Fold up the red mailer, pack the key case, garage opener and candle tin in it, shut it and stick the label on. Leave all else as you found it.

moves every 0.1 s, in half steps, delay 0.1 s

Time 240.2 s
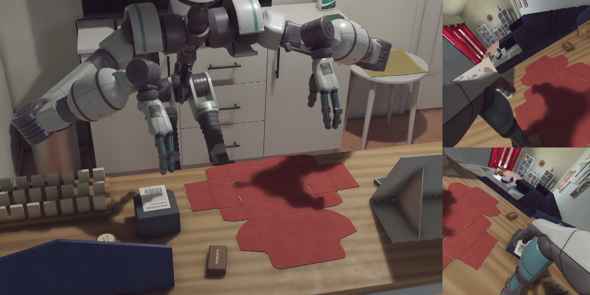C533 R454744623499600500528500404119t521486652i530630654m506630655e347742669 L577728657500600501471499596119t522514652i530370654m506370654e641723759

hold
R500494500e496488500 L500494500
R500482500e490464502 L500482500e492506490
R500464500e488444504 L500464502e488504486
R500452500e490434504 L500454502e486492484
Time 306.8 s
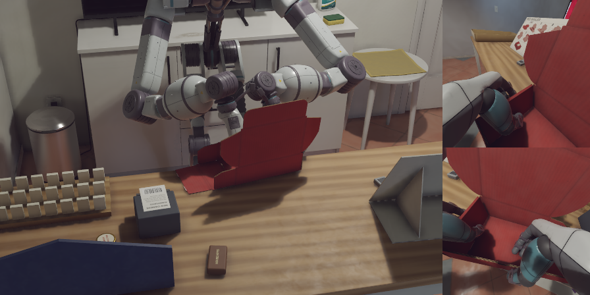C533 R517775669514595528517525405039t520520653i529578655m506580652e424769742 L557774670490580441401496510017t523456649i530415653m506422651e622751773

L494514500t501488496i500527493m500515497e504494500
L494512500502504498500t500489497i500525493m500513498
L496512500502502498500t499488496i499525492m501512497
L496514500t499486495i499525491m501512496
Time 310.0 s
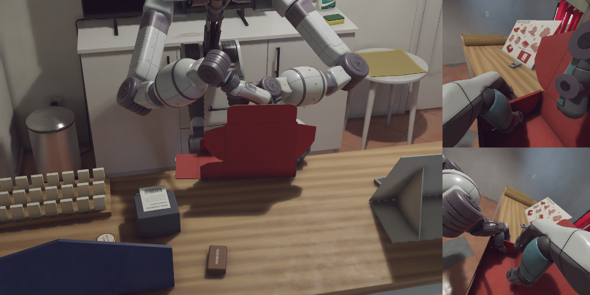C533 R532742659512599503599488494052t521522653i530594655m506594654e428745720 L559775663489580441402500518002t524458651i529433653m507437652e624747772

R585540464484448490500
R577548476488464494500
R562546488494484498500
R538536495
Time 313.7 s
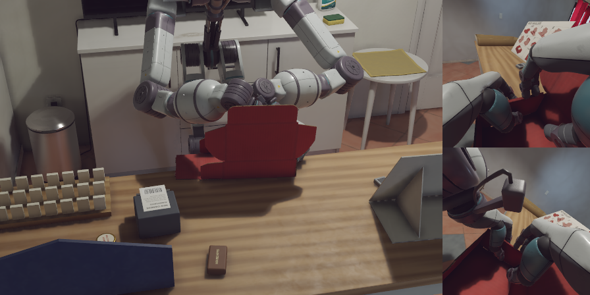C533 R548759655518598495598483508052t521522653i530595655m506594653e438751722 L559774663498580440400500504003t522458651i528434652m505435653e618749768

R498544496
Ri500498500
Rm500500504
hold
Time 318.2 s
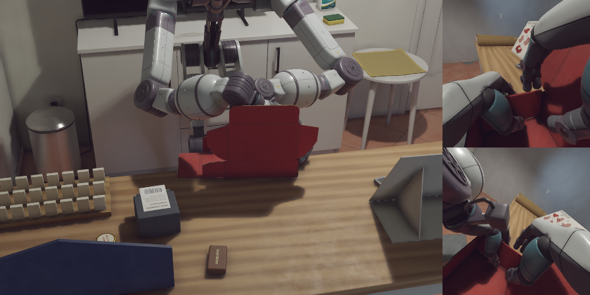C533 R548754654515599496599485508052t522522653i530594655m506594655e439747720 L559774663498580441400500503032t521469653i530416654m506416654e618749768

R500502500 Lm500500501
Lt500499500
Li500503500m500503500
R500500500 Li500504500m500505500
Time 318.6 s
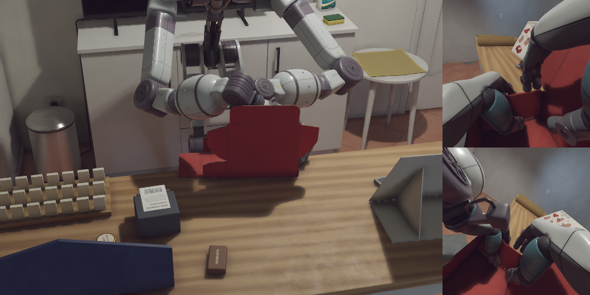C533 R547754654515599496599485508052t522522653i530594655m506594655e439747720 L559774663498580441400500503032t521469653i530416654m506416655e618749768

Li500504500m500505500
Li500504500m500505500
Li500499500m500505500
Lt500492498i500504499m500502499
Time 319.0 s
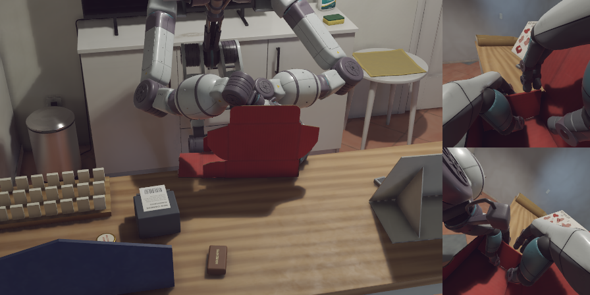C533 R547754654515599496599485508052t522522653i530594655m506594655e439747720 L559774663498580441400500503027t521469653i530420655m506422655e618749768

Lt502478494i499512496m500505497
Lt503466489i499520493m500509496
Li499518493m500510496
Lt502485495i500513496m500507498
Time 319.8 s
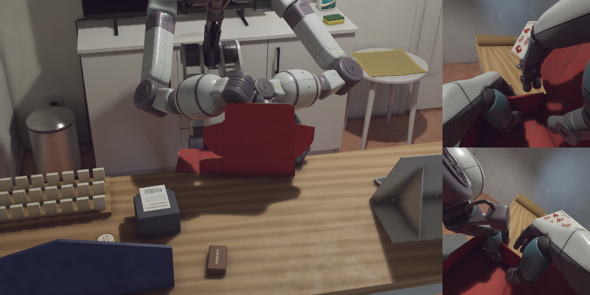C533 R547754654515599496599485508052t522522653i530594655m506594655e439747720 L559775663498580441400500503004t521454651i530430653m506429653e618750768

hold
hold
Lt504482494i500513495m500508497
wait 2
Lt504480493i500515495m501509497
Lt505476491i500517494m501510496
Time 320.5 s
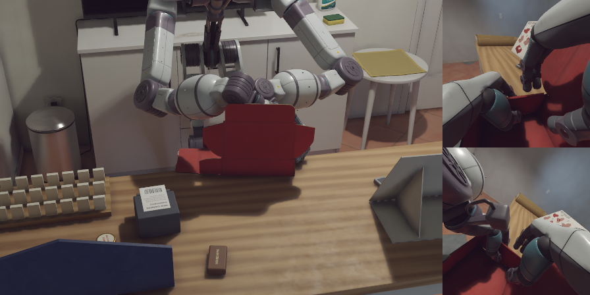C533 R547754654515599496599485508052t522522653i530594655m506594655e439747720 L559775663498580441400500503004t521454651i530430653m505430654e618750768

Lt505477491
Lt504481493i499513495m501508496
hold
L500500500
L500498502
L500496504
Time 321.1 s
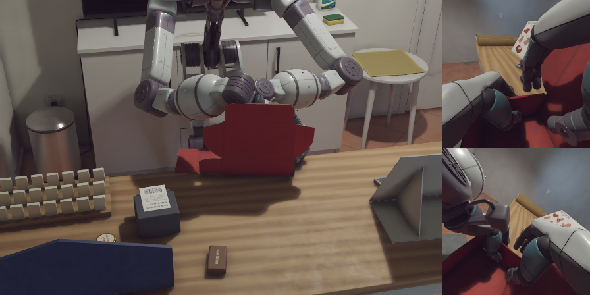C533 R547754654515599496599485508052t522522653i530594655m506594655e439747720 L559774663498580441400500503004t521455652i530431654m506430654e618750768

hold
hold
hold
R500510504500508498500
R498520508500514498500
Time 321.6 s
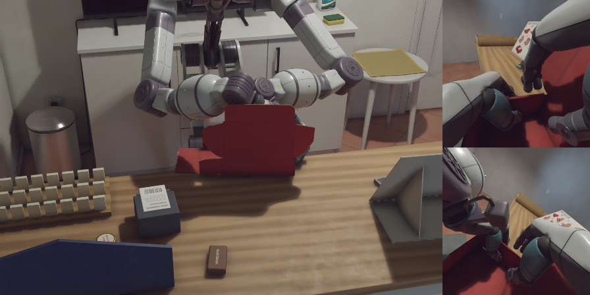C533 R547754654515599496599485508052t522522653i530594655m506594655e439747720 L559774663498580441400500503004t521455652i530431654m506430654e618750768

R496524508500512500500
R498522502500508500500
R500522500
R498522500
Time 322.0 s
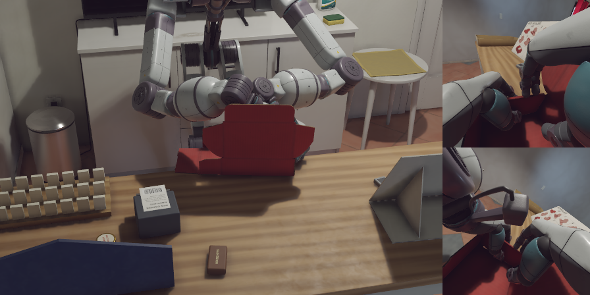C533 R547758656516599495599484499052t522522653i530594655m506594654e437752723 L559774664498581441400500503004t521455652i530431654m506430654e618750768

R498520500 Lt504477491i499515493m500509495
Lt505474489i499518492m500510495
R498518498i500500499 Lt506471487i499520490m500511494
Li499520491
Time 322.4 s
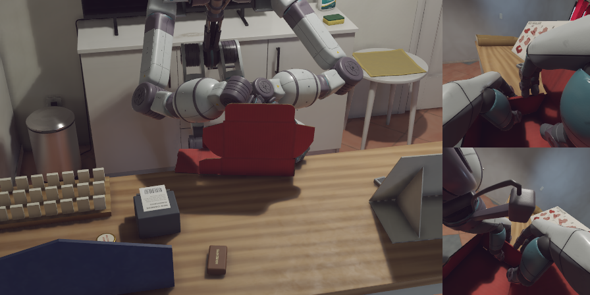C533 R547759656517598494599483500052t522522653i530594655m506595654e436753724 L559774664498580441400500503003t521454652i530431653m506430654e618750768

Lt506470487i498521490m501513494
R498524498
R496530498m500500502
R496536498
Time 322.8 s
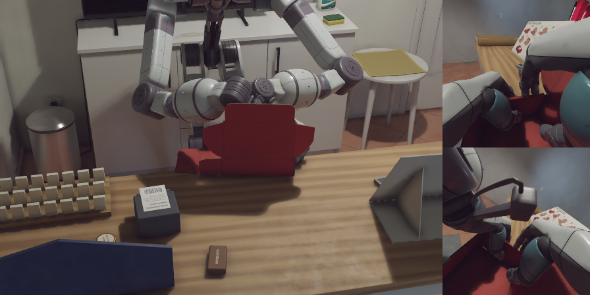C533 R547759656518598494598482500053t522522653i530595654m506595653e436753724 L559774663498580441400500503003t520454652i528431653m506431654e618750768

R494540498i500500501m500498502
hold
Ri500499501m500497503
Rm500496502
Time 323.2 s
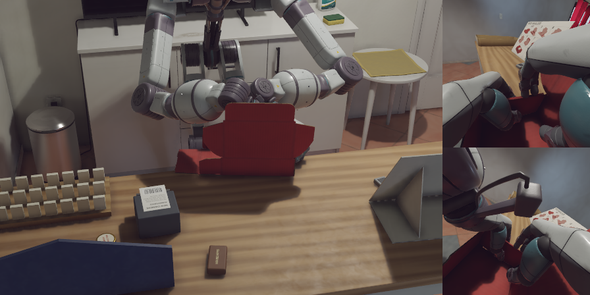C533 R547760656520598493598480500054t522522653i530596655m506597653e436754725 L559774663498580440400500503003t520454652i527431653m506431654e618750768

Ri500498500m500495503
Lt507472489i502519492m500511495
Ri500498500m500495502 Lt506478492i502515494m500509496
R498540498i500498500m501494502 Lt505484495i502511496m500507497
Lt504488497i500509497m500506498
Ri500498500 Lt504490497i500507497m500505497
Ri500498500m500494502 Lt504491498i500506498
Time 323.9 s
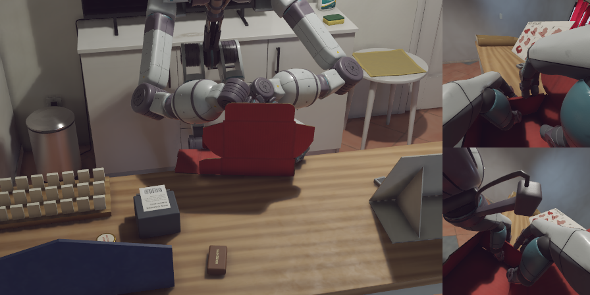C533 R547759656520598493598479500053t521522653i530594655m506596654e436754725 L559774664498580440400500503004t521455652i530431654m505430655e618750768

Lt504492498m501505497
Rm500493502 Lt504493498i500505498m501504498
Lt503494498
R496542498 Li500504498
R496548498 Lt502495499i500504499
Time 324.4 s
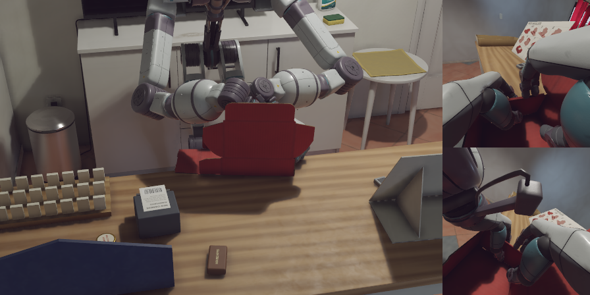C533 R547759656521598493598479500053t521522653i530594655m506595655e436754725 L559774664498580440400500503005t522456653i530431654m506430654e618750768

R494556498
hold
Rm500493502
hold
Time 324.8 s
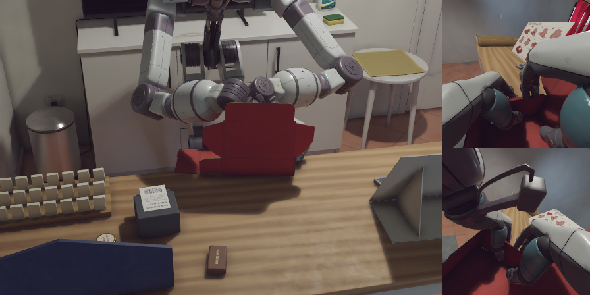C533 R547760656522597492598478500053t521522653i530594655m506596654e435755726 L559774664498580440400500503006t522456653i530430654m506430654e618750768

hold
Rm501492502 Lt501497499i500502499m500502499
R496554496 Lt499500500i500501500m500501500
Ri500499499 Lt500501500i500499500m500499500
Rm500491501
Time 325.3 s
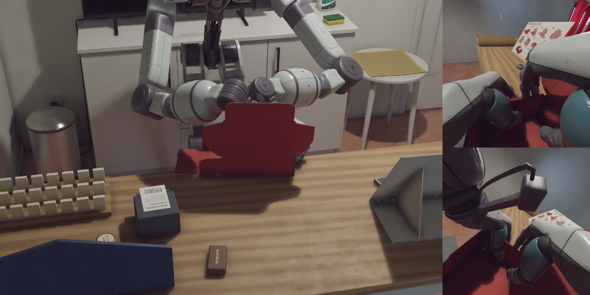C533 R547760656522597492598478500053t521522653i530594655m506596654e435755726 L559774664498580440400500503007t522457653i530430654m506429654e618750768

Rm500491502 Lt500501500i500499500m500499500
Ri500499500 Lt500501500i500499500m500499500
Lt500504500i500496500m500496500
Rm501490502
Lt500502500i500496500m500496500
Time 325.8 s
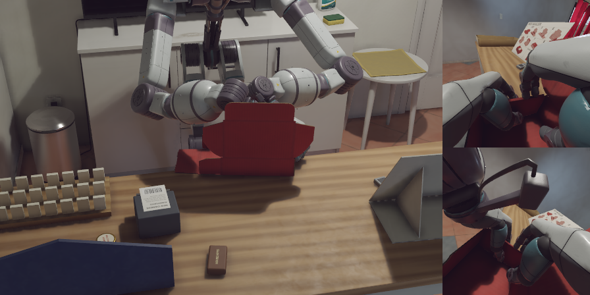C533 R547760656522597492598478500053t521522653i530594654m505596654e435755726 L559773664498580440400500503012t522459653i530427654m506427654e618750768

Ri500499501
hold
Lm500499500
Rm501489501
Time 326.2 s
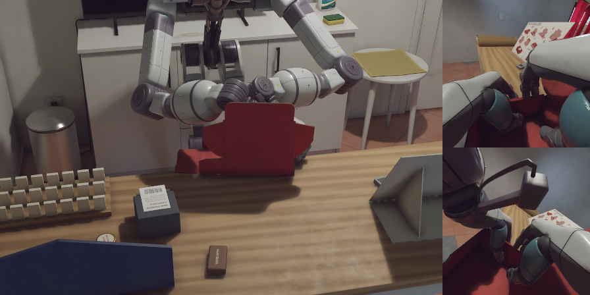C533 R547760656522597492598478500053t521522653i530594655m506596654e435755726 L559773664498580440400500503018t522462653i530423654m506423655e618750768

L500504494i499499500
L500502494
Rm500488501 L500500494
L500500494
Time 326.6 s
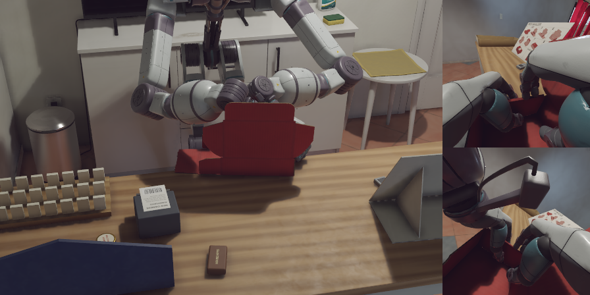C533 R547760656522597492598478500053t521522653i530594655m506596654e435755726 L559773664498580440400500503019t522462653i529423654m506422655e618749768

hold
Ri500499499 L500504494
Ri500500499m501488501
L502504494
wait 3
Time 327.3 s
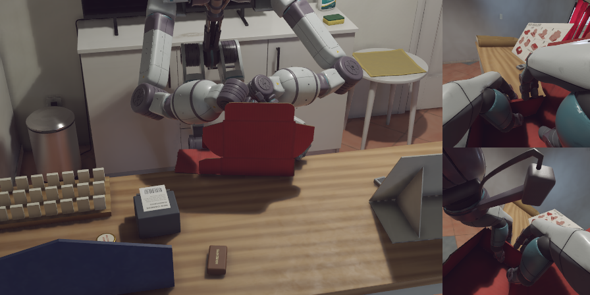C533 R547760656522597492598478500053t521522653i530594654m506595654e435755726 L558772664498580440400500503019t522462653i529422654m506422655e618749768

Ri500500501
Rm501487501 L502508492
L502510490
L502510490
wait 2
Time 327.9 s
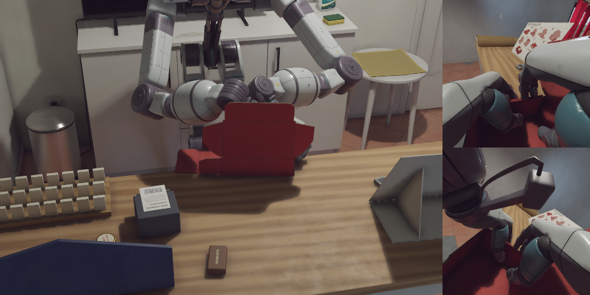C533 R547760656522597492598478500053t521522653i530594655m506595655e435755726 L558773663498580440400500503019t522462653i529422654m506422655e617749767

R496552496
R498542496
R498528498m500487500
R500512498
R500496498
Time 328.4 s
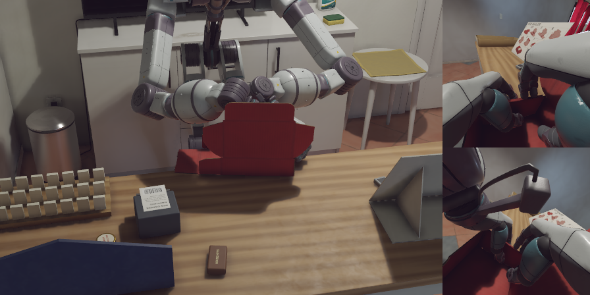C533 R548759656520598493598480500052t521522653i530594655m506593656e436754725 L559773663498580441400500503019t522462653i529422654m506422655e617749767

R498480496
R498466498m500495499
R500472500m500505499
Rm500510500
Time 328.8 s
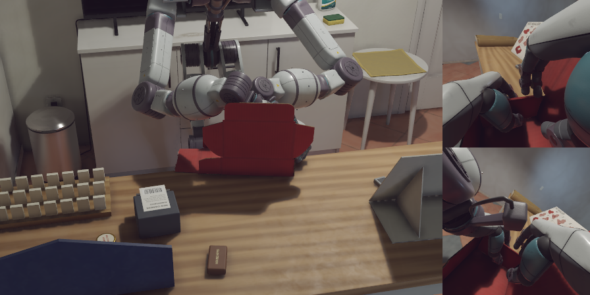C533 R547754655516599495599484499046t521522653i530594655m506583655e437751722 L558773663498580441400500503019t522462653i529422654m506422655e617749767

Rm500510500
hold
R500502500 Lt499498500
hold
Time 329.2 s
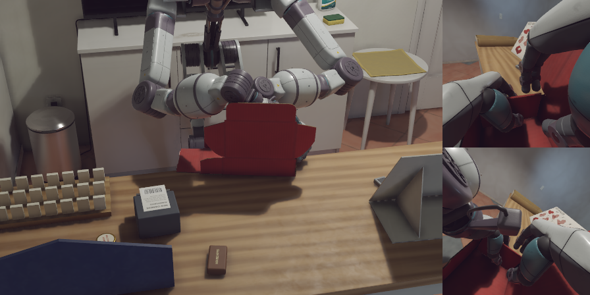C533 R547754655515599495599484499052t522522653i530594655m506594654e437750722 L559773663498580441400500503019t522462653i529422654m506422655e617749767

Lt500499500i500503500m500504500
L502504500i500504500m500505500
L504506500i500501501m500501500
Lt501485496i500506498m500503498
L502506500t502471490i500515494m500507496
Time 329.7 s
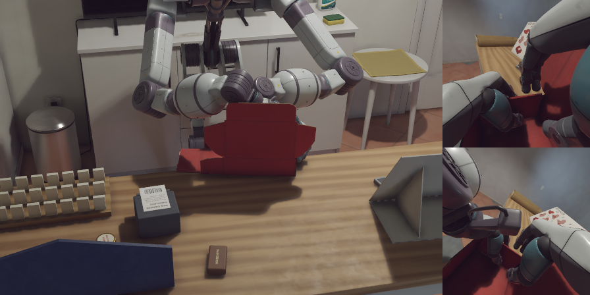C533 R547754656515599495599485499052t522522653i530594655m506594654e437750722 L559774663498580441400500503017t522462654i529425655m506425655e618749768

L504506500t504464485i500521491m501512495
Lt504473488m501510496
Lt503473488i499519492m501511496
L500502500t503472488i499520492
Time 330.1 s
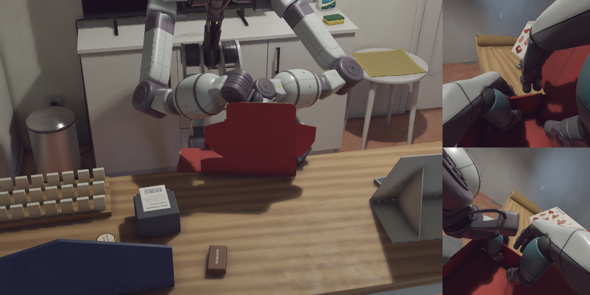C533 R547754656515599495599484499052t522522653i530594655m506594654e437750722 L560774663498580441400500503003t522452651i530429653m506428653e618750768

Lm500511495
hold
R500508502
R500522506500504500500
R500532508
R500532504
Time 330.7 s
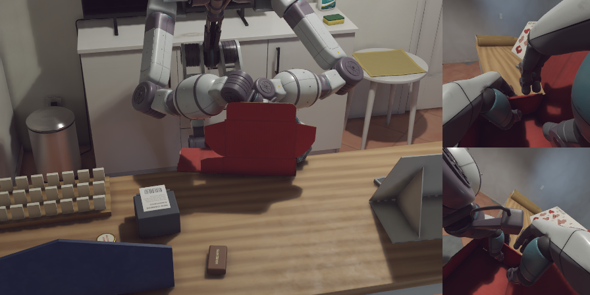C533 R547756656515599495599485498052t522522653i530594655m506594654e437751723 L560774663498580441400500503003t522452651i530429653m506428653e618750768

R500524500
R500516500
hold
hold
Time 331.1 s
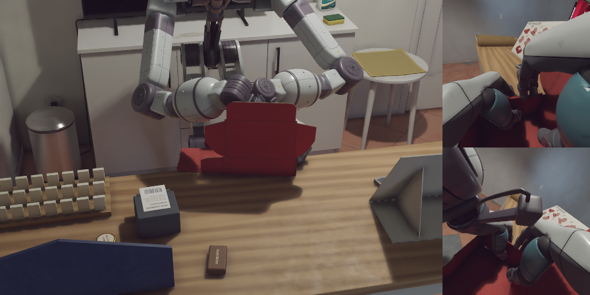C533 R547759657517598494599483498052t522522653i530594655m506594654e436753724 L560774663498580441400500503003t522452651i530429653m506428653e618750768

R500522500
R500528500i500501500
R500536500
R500540498
